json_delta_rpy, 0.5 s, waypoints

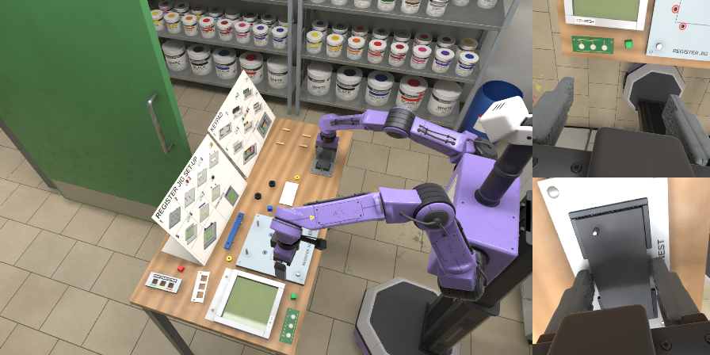R 613 -317 21, 0 0 -100, -99 -10 0, 62. L 527 369 316, 0 0 -100, 0 -100 0, 94. Base. Camera 346 833 1321, 28 -56 -78, -91 -40 -4

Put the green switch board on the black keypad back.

{"right": {"position": {"x": -0.2, "y": 0.0, "z": 100.6}}, "left": {"position": {"x": -14.1, "y": 24.5, "z": -95.6}, "rotation": {"roll": 0.0, "pitch": 0.1, "yaw": -29.7}, "grip": 0.57}, "base": {"forward": 0.1, "left": 0.0, "turn_left": 0.0}}
